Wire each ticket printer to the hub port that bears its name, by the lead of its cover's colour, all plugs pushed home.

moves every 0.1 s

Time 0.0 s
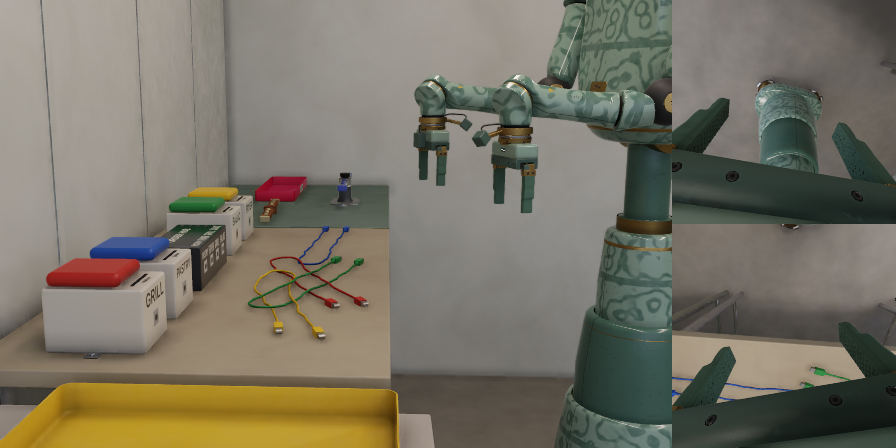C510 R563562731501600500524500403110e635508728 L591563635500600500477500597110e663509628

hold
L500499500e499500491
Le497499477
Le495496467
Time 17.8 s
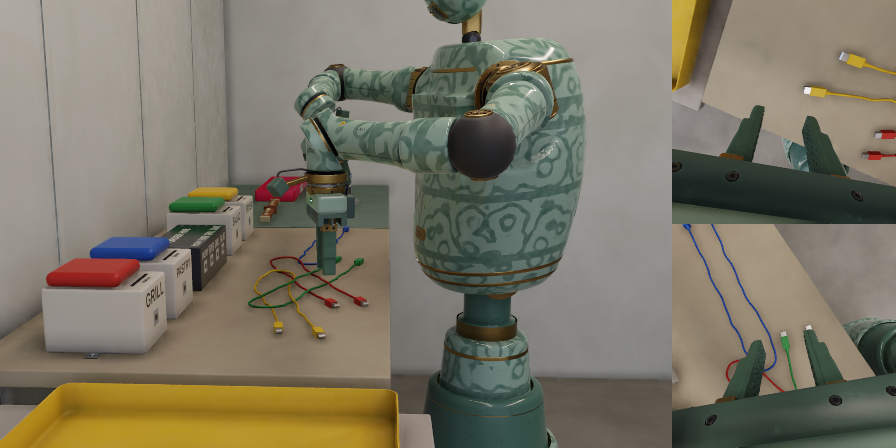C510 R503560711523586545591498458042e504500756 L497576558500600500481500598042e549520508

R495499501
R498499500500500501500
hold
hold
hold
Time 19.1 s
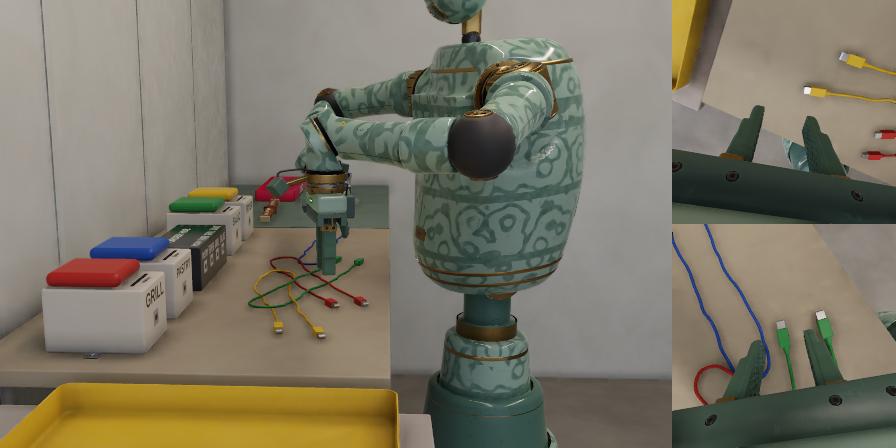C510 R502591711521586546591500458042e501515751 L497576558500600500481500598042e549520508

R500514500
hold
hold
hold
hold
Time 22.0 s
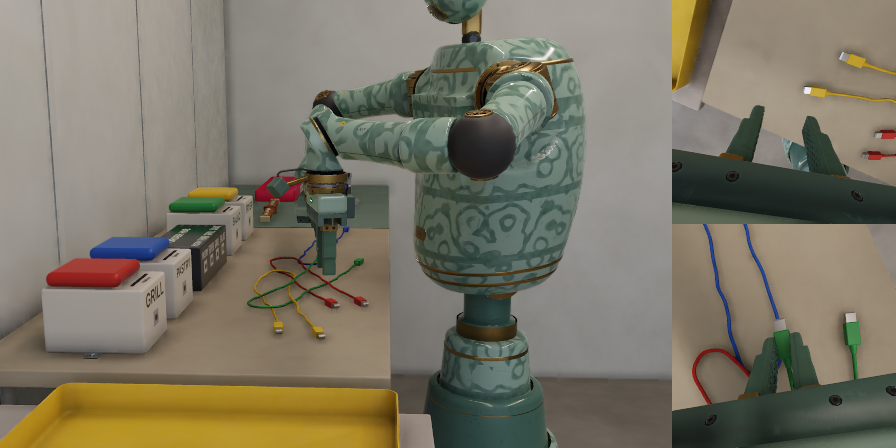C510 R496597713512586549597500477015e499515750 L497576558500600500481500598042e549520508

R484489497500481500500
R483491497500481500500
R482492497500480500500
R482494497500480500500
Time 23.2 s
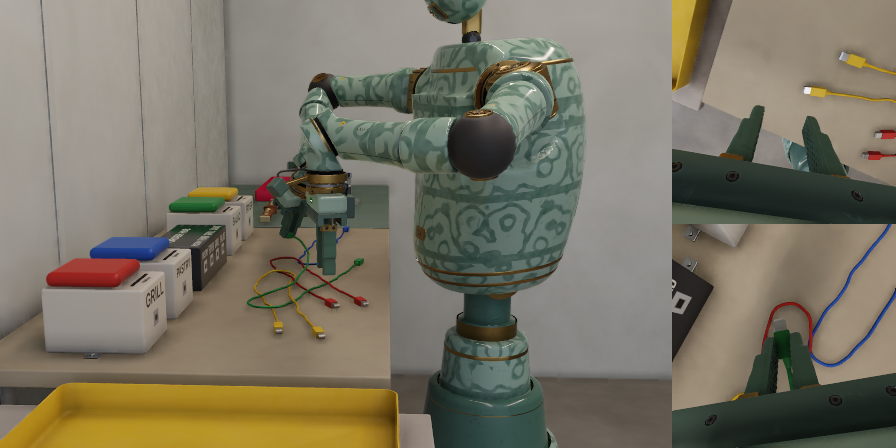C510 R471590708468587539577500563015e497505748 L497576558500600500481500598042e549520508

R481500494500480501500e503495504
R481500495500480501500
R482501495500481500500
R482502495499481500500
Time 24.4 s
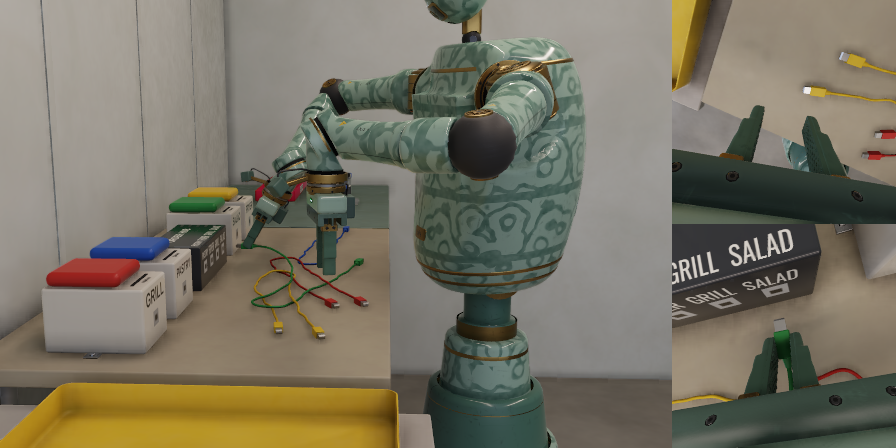C510 R449596703450586504508500600015e503509755 L497576558500600500481500598042e549520508

R494505500
hold
hold
hold
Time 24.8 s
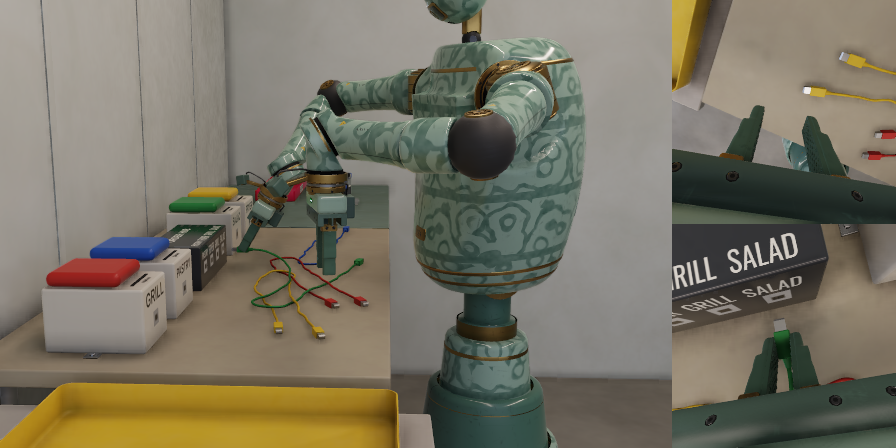C510 R446598703450587504508500600015e502510754 L497576558500600500481500598042e549520508

hold
R495499502
R490499504
R490499503
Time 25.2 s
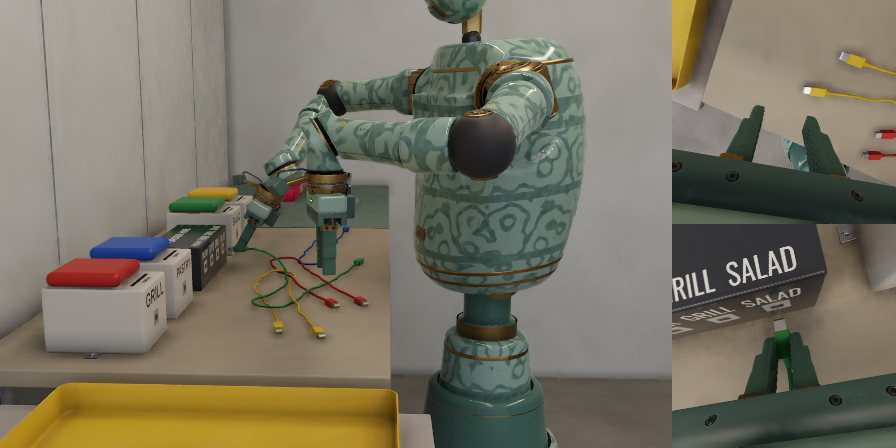C510 R443598704450587504508500600015e502510754 L497576558500600500481500598042e549520508

R492499501
R494499501
R494500501
R493500501
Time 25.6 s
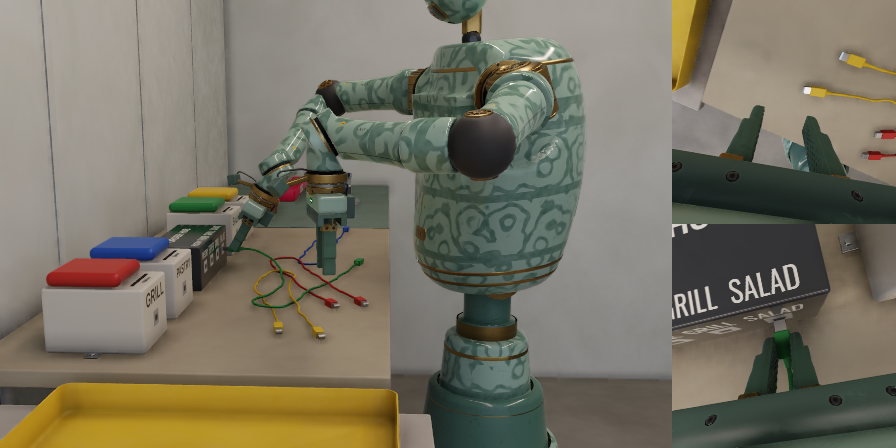C510 R441598704450587504508500600015e501510753 L497576558500600500481500598042e549520508

R492500501500500501500
R491500501
R489500501
R487500501500500502500
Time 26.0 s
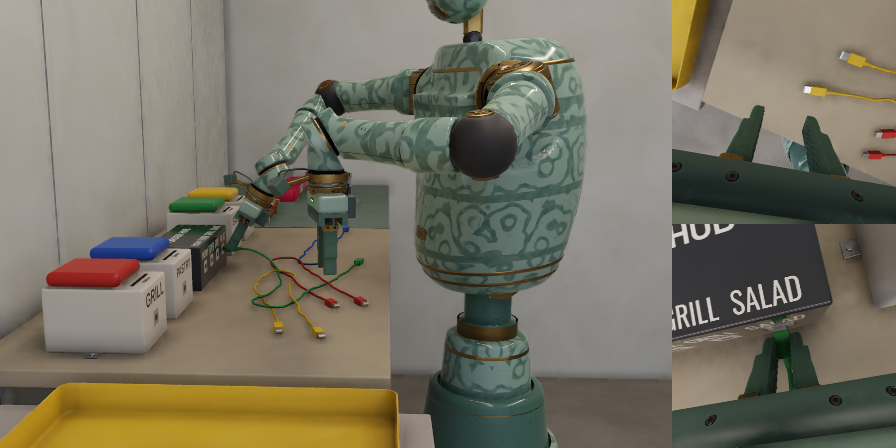C510 R438598705450587504508500600015e500510752 L497576558500600500481500598042e549520508

R486500501
R485500501
hold
R492500501
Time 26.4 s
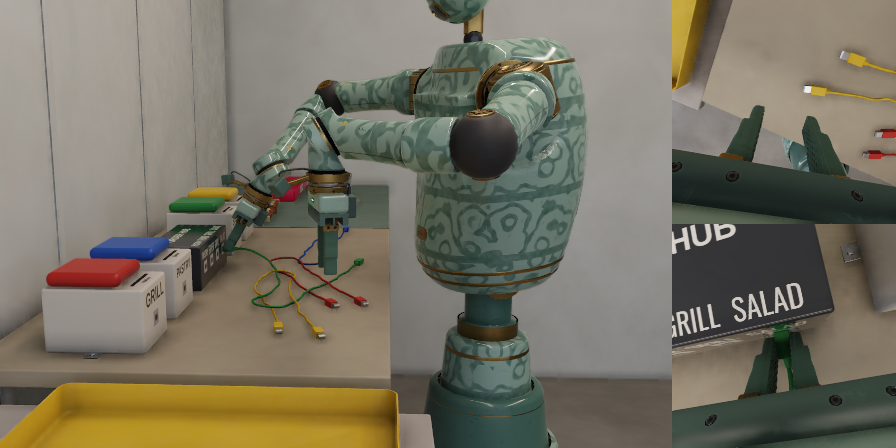C510 R437598705451587504508500600015e500510751 L497576558500600500482500598042e549520508

R500500500500500501500e500498500
R501499500e499497499
hold
hold
hold
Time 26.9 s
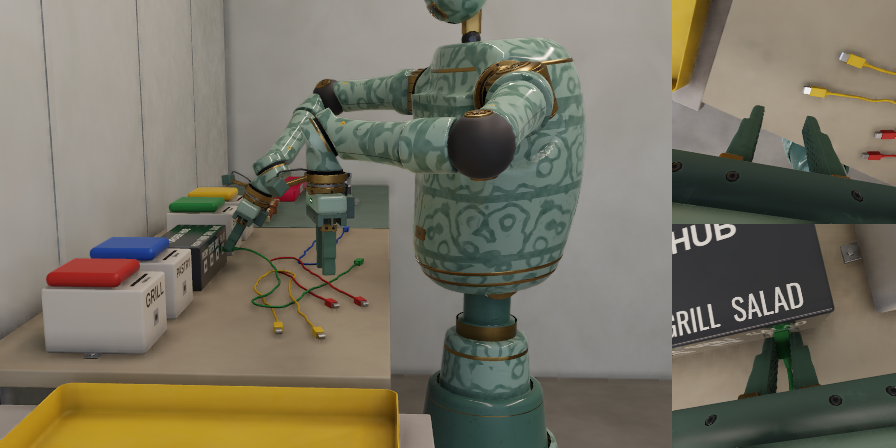C510 R437598705450587504508500600015e500509751 L497576558500600500481500598042e549520508

R500499500500499500527
hold
hold
R501500500
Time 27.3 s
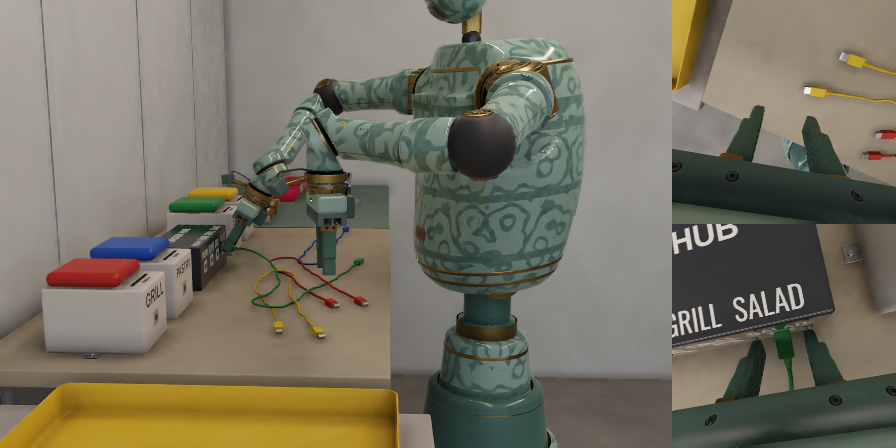C510 R437598705450587504507500600042e500509751 L497576558500600500481500598042e549520508

hold
hold
R501498500
R505489501
R511479504500502500500
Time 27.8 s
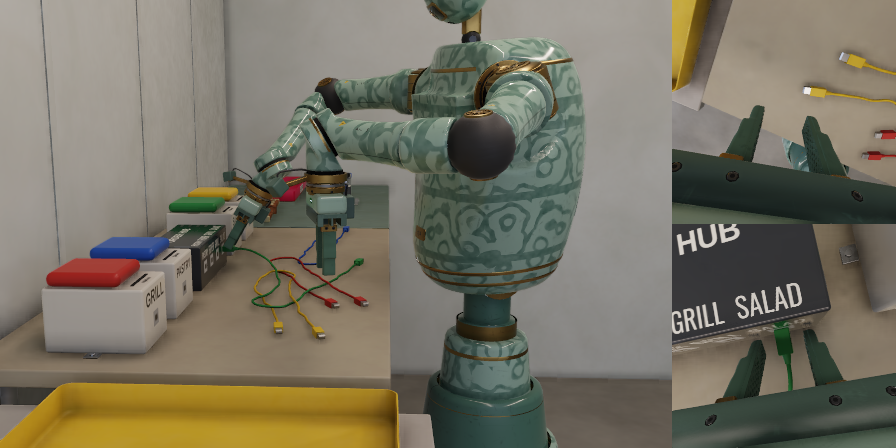C510 R438596705450587504507500600042e501508752 L497576558500600500481500598042e549520508

R518473515500508500500
R523473527500514500500
R525479536500517500500
R524487541500519500500
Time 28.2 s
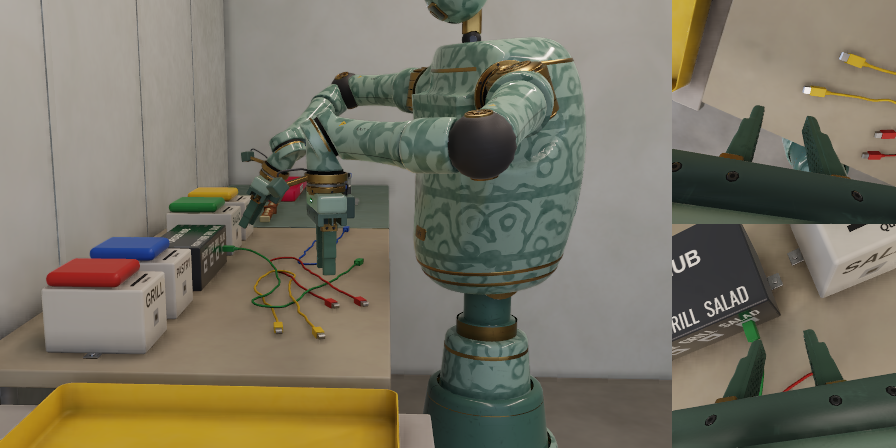C510 R448585717452586514528500596042e511505761 L497576558500600500481500598042e549520508

R523493544500520500500
R522497546500520500500
R522499547500520499500
R521500547500520499500
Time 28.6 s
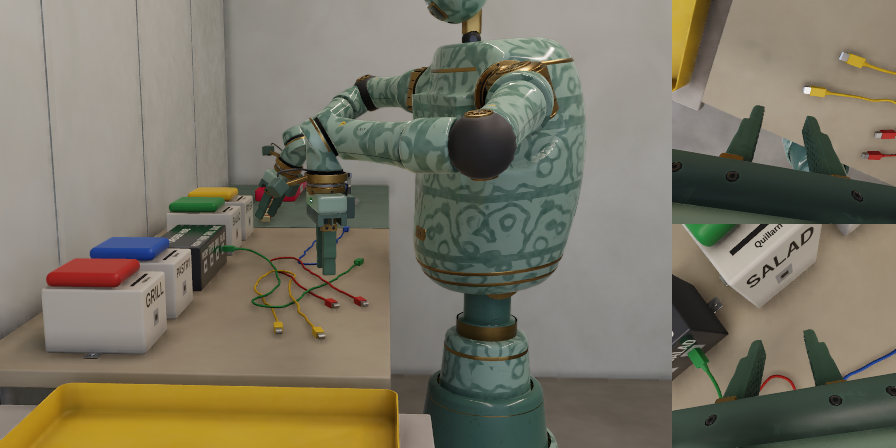C510 R458583737458587527555501584042e526507770 L497576558500600500481500598042e549520508

R521500546501520500500
R521501545501519500500
R521501546500519500500
R521502546500520500500
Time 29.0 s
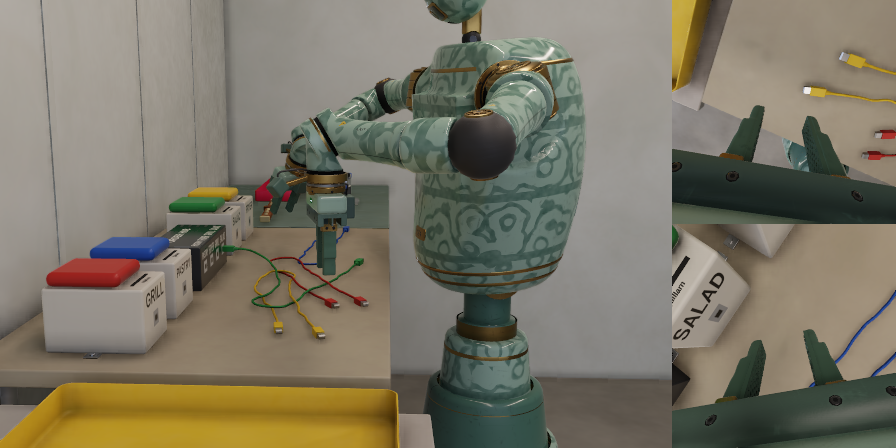C510 R467584756467587537576501564042e539509774 L497576558500600500481500598042e549520508

R522503545501520500500
R522503545501520500500
R522504545500520500500
R522505544500519500500
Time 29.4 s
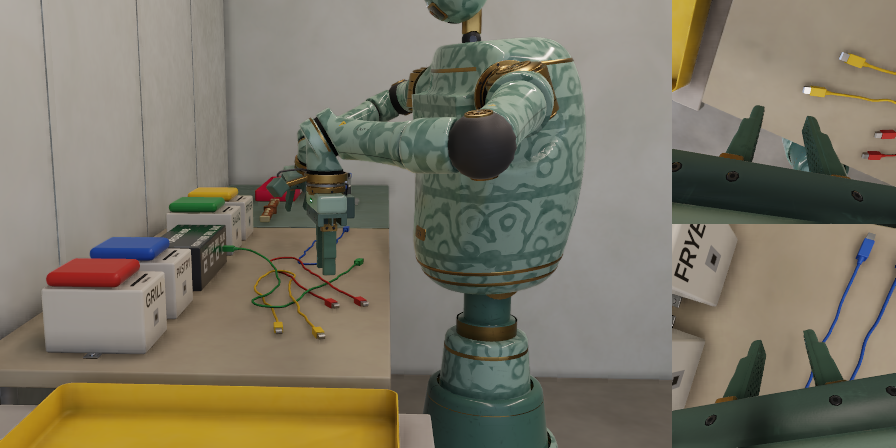C510 R477586776480587545592501539042e550510776 L497576558500600500481500598042e549520508

R521506544500519499500
R521507544500519499500e508496502
R521509543501519500500e506497500
R522510543501520500500
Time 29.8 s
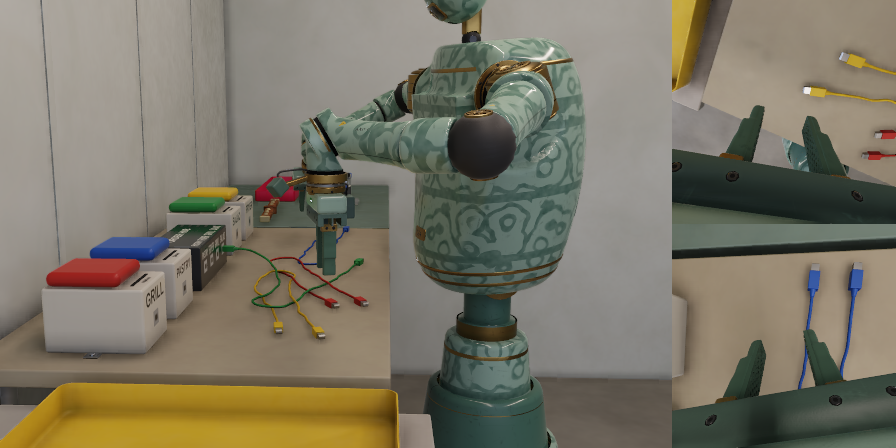C510 R486589792492587549599500515042e554509776 L497576558500600500481500598042e549520508

R521512543500520500500
R520512540500518500500e495498501
R516510531501514500500
R511507521501510500500
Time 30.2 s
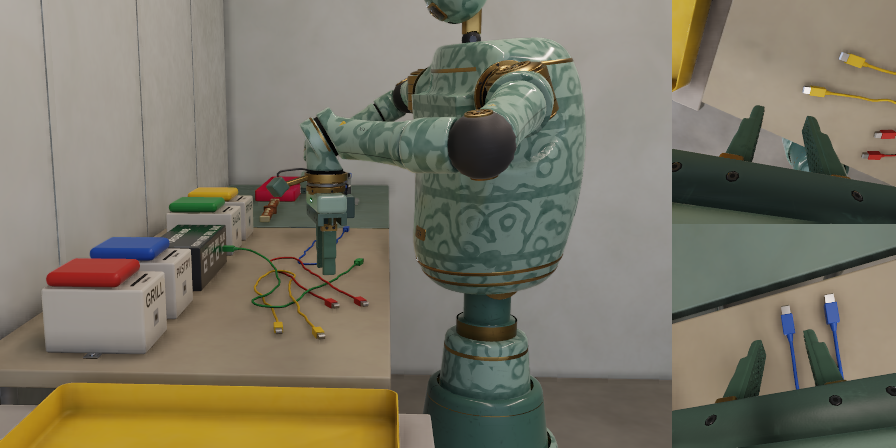C510 R495594810507587550599500486042e553509776 L497576558500600500481500598042e549520508

R506504510500505500500
hold
R500500500500500500500
hold
R500501500500500500488
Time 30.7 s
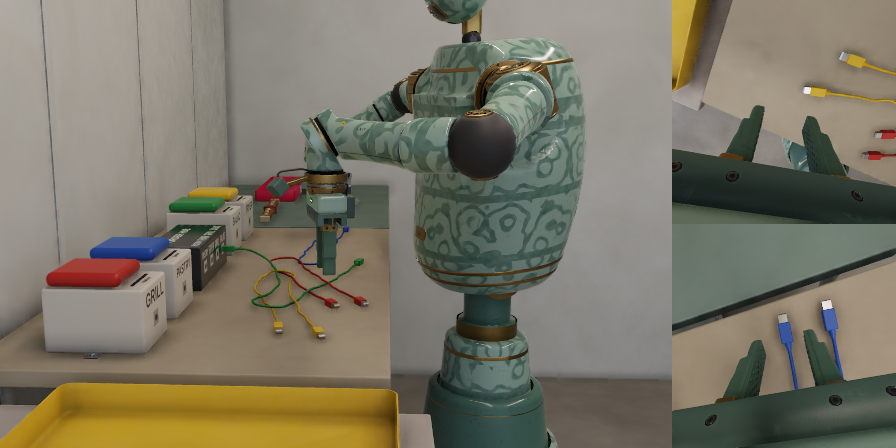C510 R496595812508587549599500483042e552509776 L497576558500600500481500598042e549520508

R501507504
R501515508
R501522509e482499499
R501525507e477500498
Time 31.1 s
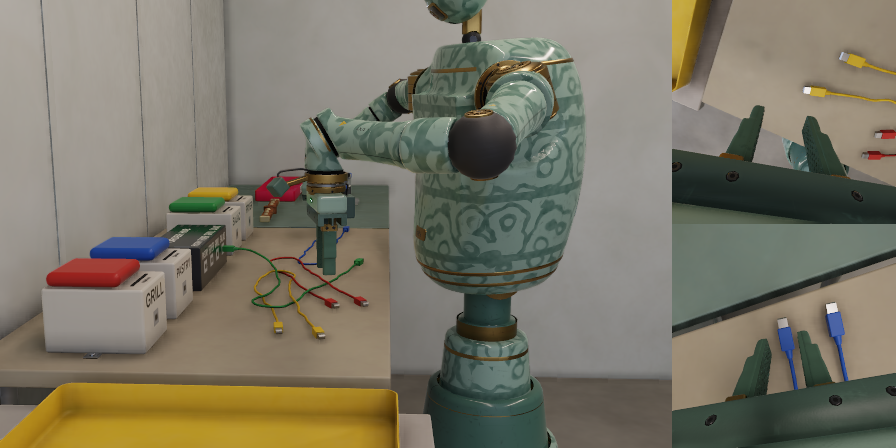C510 R496601815508587549599500483030e548509775 L497576558500600500481500598042e549520508

R501520504e482501498
R500511502500500500500
R500504501
R501501500
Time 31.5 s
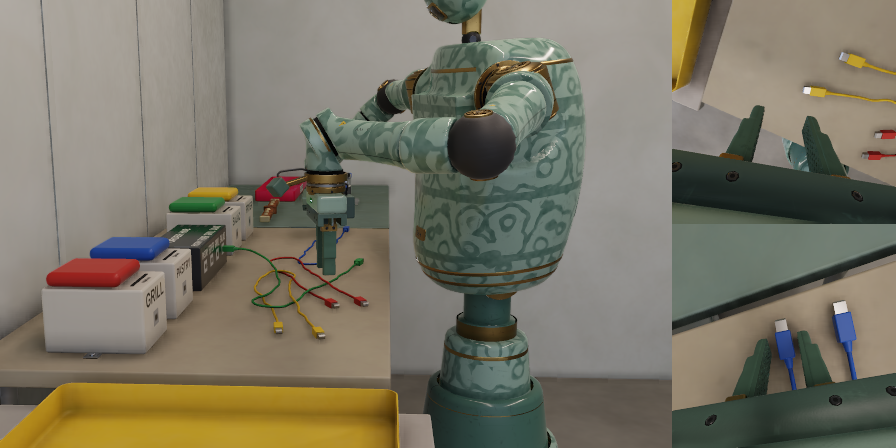C510 R496607816508587549599500484030e542510775 L497576558500600500481500598042e549520508

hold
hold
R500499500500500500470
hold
